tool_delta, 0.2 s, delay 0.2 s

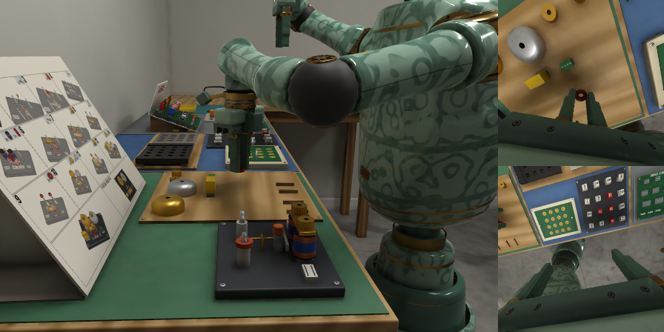R 91 -36 1145, 0 100 0, -6 0 100, 110. L -17 221 799, -1 100 0, 59 0 80, 21. Base. Camera 266, 0 27 96, 100 -1 0

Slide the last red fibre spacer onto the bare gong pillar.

R500499500500500500500 L448434466500499500495 B500500500
